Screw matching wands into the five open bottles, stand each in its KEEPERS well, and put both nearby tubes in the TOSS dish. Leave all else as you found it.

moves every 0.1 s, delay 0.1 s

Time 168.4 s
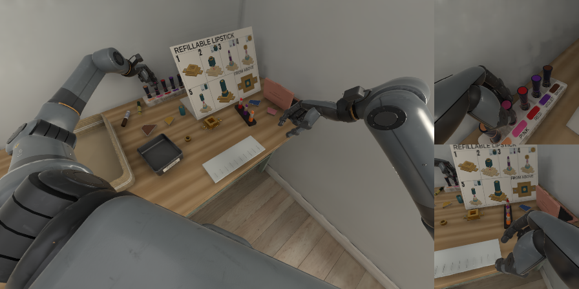C554 R555585328445582484491513599017t517523624i526569625m506544575r487541566e616585236 L422604419539592511522503403014t517469623i525440625m506438625r486457556e396571302 E522554

hold
Lt500493498i500503499m500504498
L500501500500501500500t500501500i500501500m500501500
L500501500500502500500i500499500m500499500
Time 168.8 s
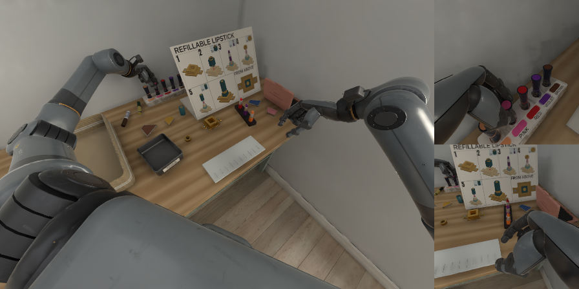C554 R555585328445582484491513599017t517523624i526569625m506544575r487541566e616585236 L422604419539591511522503402015t517470623i525440625m506438625r486457556e397571302 E522554

L500501501500503500500t500501500i500498500m500498500
Lt500501500i500497500m500497500
L500499500500502500500t500503500i500497500m500497500
L500496500500501500500t500508500i501491500m500492500r500501504
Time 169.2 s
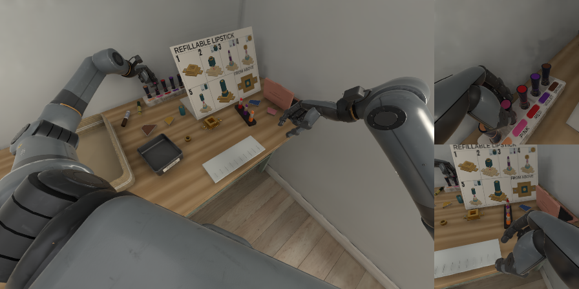C554 R555585328445582484491513599017t517523624i526569625m506544575r487541566e616585236 L422604419539591510518502402020t517472623i525437625m506435625r486457556e397571303 E522554

L500493500500499500500t500506500m500494500r500501505
L500485500500498500500r500501505
L500477499500498500500r500501505
L500469499500498500500r500501505
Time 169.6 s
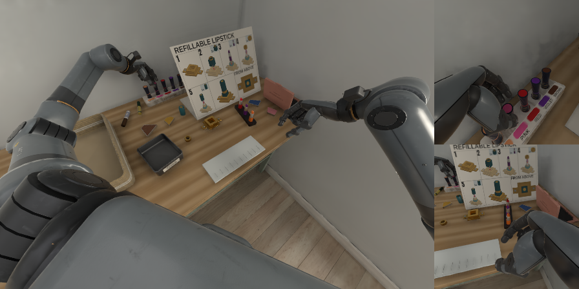C554 R555585328445582484491513599017t517523624i526569625m506544575r487541566e616585236 L422598419539591510520502402032t517478623i526429625m506429625r487459562e396568303 E522554

L500466500500498500500r500501504e499488503
L500478500
hold
Lr500500501
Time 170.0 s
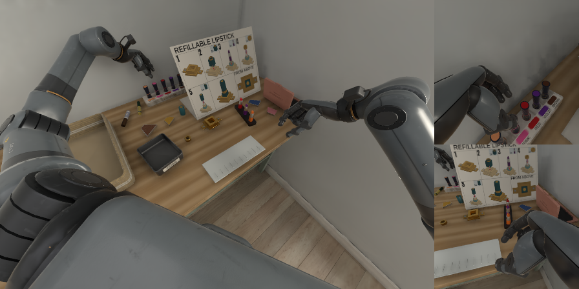C554 R555585328445582484491513599017t517523624i526569625m506544575r487541566e616585236 L422589419539592511522503402033t517478623i526429625m506429625r487460566e396565304 E522554

R500500500 L500500500
hold
Lt500504501i501495501m500504498
Lt500514502i502484502m500517487
Lt500526501i502476501m500524470
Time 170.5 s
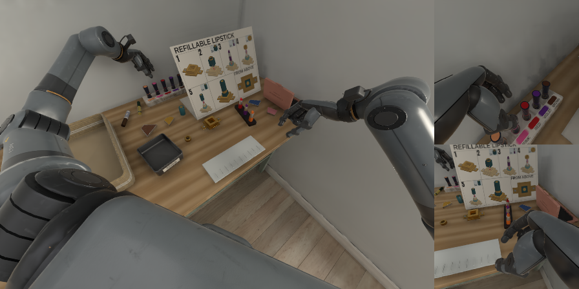C554 R555585328445582484491513599017t517523624i526569625m506544575r487541566e616585236 L422589419539592511522502402035t517480624i526426625m506431624r487459567e396565304 E522554

Lt500529498i502472498m500522457
Lt500522497
hold
Lm500501494
